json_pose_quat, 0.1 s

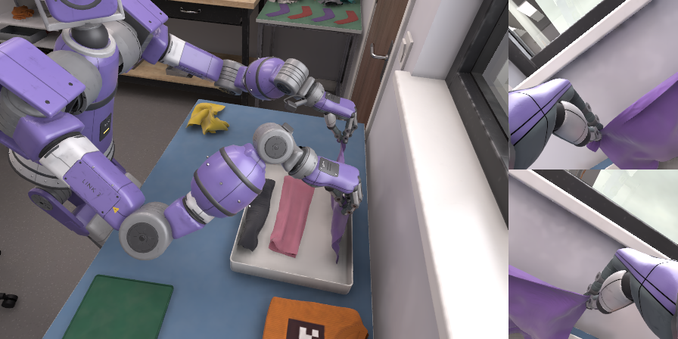R 677 -104 238, 34 8 -94, 94 -4 34, 0, tips 13 41 125, 22 49 125, 3 49 126, -13 47 121. L 671 139 223, 35 -1 -94, -94 1 -35, 0, tips 14 -39 125, 21 -48 125, 4 -46 124, -12 -47 122. Base. Camera 573 -595 762, -14 71 -69, 97 23 3
{"right": {"position": [0.677, -0.104, 0.238], "rotation": [0.094, 0.704, 0.687, 0.152], "gripper": 0.000, "thumb": [0.013, 0.041, 0.125], "index": [0.022, 0.049, 0.125], "middle": [0.003, 0.049, 0.126], "ring": [-0.013, 0.047, 0.121]}, "left": {"position": [0.671, 0.139, 0.223], "rotation": [0.123, -0.694, 0.698, -0.126], "gripper": 0.000, "thumb": [0.014, -0.039, 0.125], "index": [0.021, -0.048, 0.125], "middle": [0.004, -0.046, 0.124], "ring": [-0.012, -0.047, 0.122]}, "base": [0.000, 0.000, 0.000]}

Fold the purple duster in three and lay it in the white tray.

{"right": {"position": [0.665, -0.104, 0.232], "rotation": [0.092, 0.705, 0.687, 0.151], "thumb": [0.020, 0.081, 0.102], "index": [0.018, 0.026, 0.113], "middle": [0.006, 0.034, 0.118]}, "left": {"position": [0.660, 0.139, 0.217], "rotation": [0.122, -0.694, 0.699, -0.124], "thumb": [0.021, -0.079, 0.103], "index": [0.018, -0.025, 0.113], "middle": [0.005, -0.035, 0.119], "ring": [-0.012, -0.048, 0.122]}}
